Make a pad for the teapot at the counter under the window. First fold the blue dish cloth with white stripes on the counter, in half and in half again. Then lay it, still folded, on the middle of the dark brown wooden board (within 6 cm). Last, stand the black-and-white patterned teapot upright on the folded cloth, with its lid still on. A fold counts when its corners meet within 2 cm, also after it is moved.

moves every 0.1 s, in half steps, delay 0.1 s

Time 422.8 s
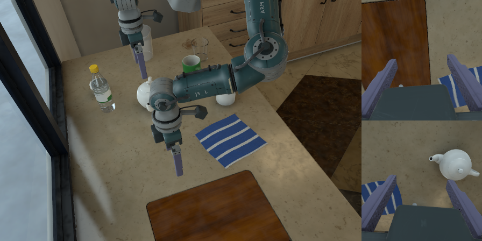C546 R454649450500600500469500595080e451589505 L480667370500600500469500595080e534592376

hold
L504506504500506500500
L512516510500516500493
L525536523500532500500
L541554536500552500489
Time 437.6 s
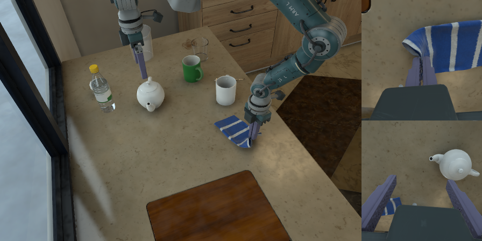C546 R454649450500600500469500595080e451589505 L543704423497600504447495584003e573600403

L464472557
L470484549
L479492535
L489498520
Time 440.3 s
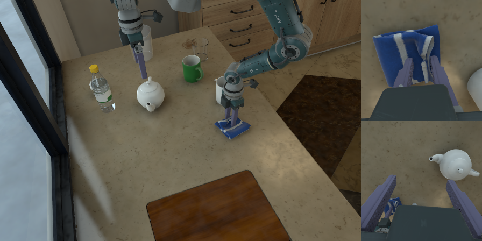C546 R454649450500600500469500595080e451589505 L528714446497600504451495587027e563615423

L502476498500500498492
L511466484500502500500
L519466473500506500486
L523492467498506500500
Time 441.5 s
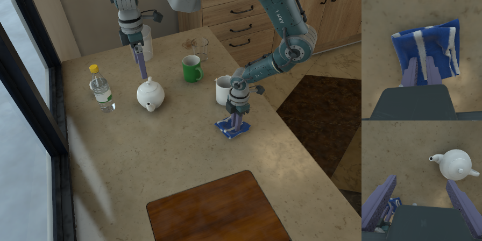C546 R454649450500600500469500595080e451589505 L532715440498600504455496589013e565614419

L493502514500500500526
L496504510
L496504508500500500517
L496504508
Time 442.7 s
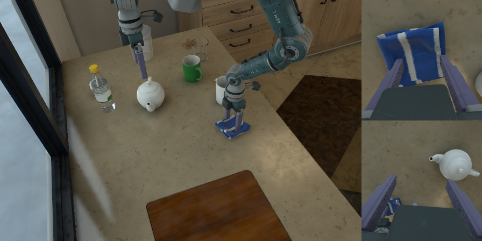C546 R454649450500600500469500595080e451589505 L530715445498600504455496589058e563615421

L506444496498498500490
L510442494496496498486
L514452495494494498487
L514468497494494498500
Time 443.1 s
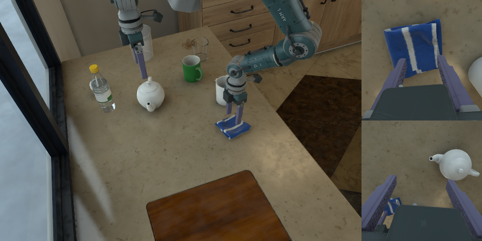C546 R454649450500600500469500595080e451589505 L531705444499600502454498589041e569610419

L510480496496496498500
hold
hold
hold
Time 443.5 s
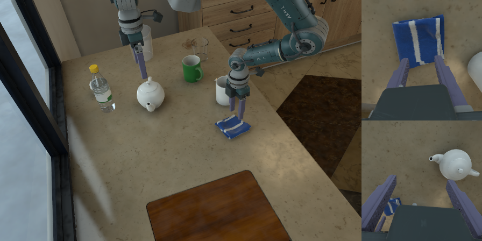C546 R454649450500600500469500595080e451589505 L533701444500600500451500587040e571609419

L502512502500500502500
L504526504498500506500
L508548506496500508500
L510560506494498510500
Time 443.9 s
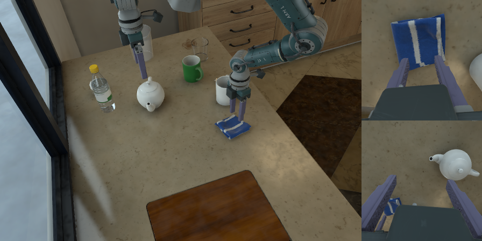C546 R454649450500600500469500595080e451589505 L533706444497600498451500587040e570610422

L508556506
L504544504498500504500
L500528500
L500516498
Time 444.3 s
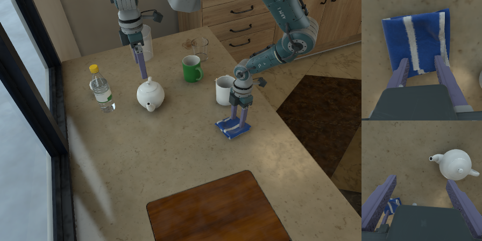C546 R454649450500600500469500595080e451589505 L534715445494600496451500587040e567613426

L498506488500498500500
L493506474498494502500
L486506447496488504500
L481506421494482506500
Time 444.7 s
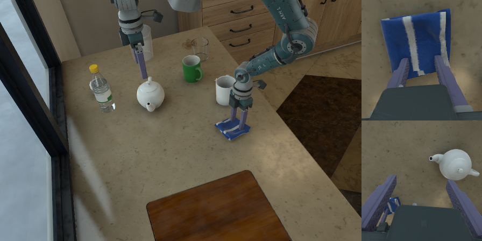C546 R454649450500600500469500595080e451589505 L533715442493600496448499585040e567613424

L476506401492478508500e496498456
L472506393492476510500
L471506389490476510500
L471506387490476508500
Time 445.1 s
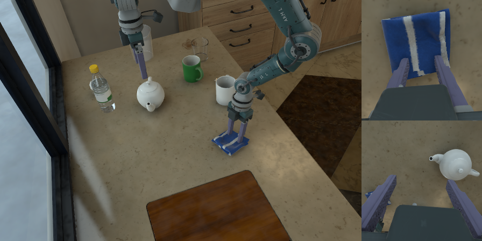C546 R454649450500600500469500595080e451589505 L528715423488599491436499577040e567612416

L471506387490474508500
L471506387490474508500
L471506389490474508500
L473506389490476508500
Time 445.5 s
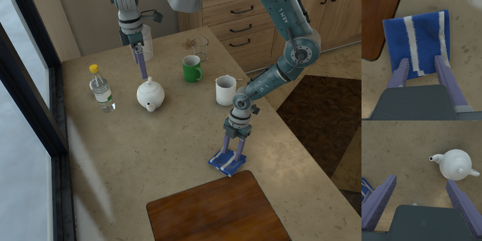C546 R454649450500600500469500595080e451589505 L523715402485597483424499565040e564611409

L473506387488474506500
L473506389488474506500
L470506391488474506500
L472506391488474504500
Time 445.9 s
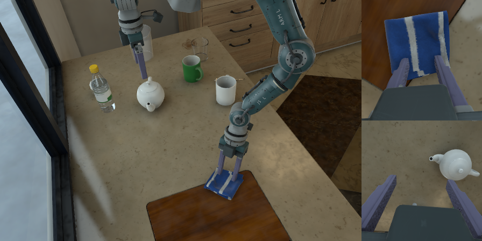C546 R454649450500600500469500595080e451589505 L517715381484595474414499551040e558612404

L472506391488474504500
L474504393488476504500
L476504403490478504500
L479504419490480502500
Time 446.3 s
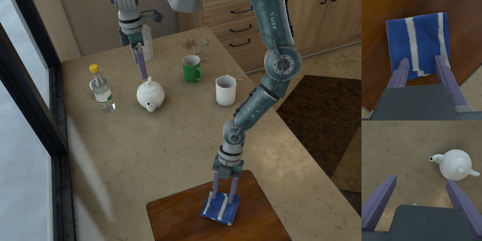C546 R454649450500600500469500595080e451589505 L512715361485593465407499537040e548614400

L484504441492486500500
L490504462496490500500
hold
hold
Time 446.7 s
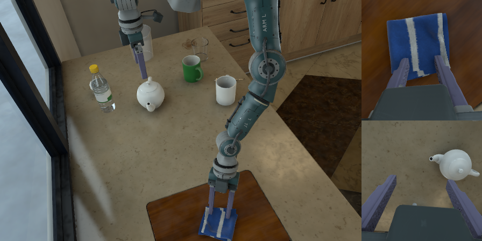C546 R454649450500600500469500595080e451589505 L509715353487592462405499530040e540615399

L502504500
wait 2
R497510514500500500494 L502488500
R493520530500502500481 L500468502e537482483
R488536554 L498440508500504496500e559466470
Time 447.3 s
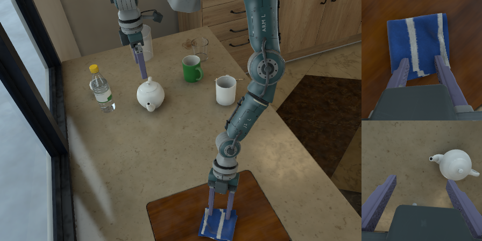C546 R454650451500600500469500595080e451590508 L509713353488592462405500530040e544614397

R483548569500504500466 L491418518502510494500
R479558583500504500500 L484410539504522490500
R476562589500504500462 L473414561509534484503
R476564593500504500500 L466432587513546479500
